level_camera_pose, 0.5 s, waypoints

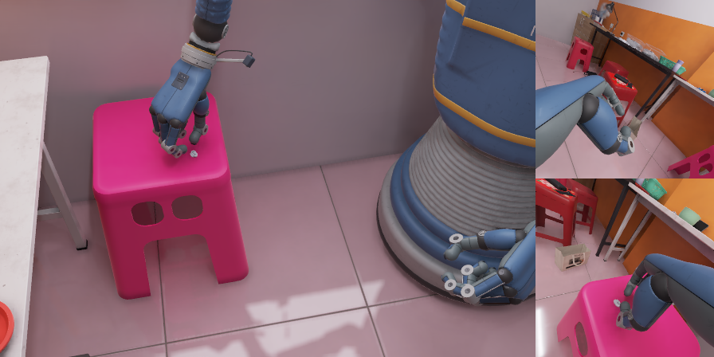R -217 1087 1041, -3 100 -6, -60 -6 -80, 6, tips 29 52 176, 32 99 179, 11 70 120, -19 65 107. L 356 1031 637, -85 48 21, 27 6 96, 19, tips 29 -44 176, 31 -106 178, 11 -71 119, -18 -65 107. Camera 1573, -1 76 65, 100 1 0
R446772510497600494440494420006t500500500i500500500m500500500r500500500 L589758409415548521527506596019t500500500i500500500m500500500r500500500

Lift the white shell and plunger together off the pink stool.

R448771512496600498409496458007t500499500i501499500r500500499 L589758409415548521527506596018i499500500r500500501
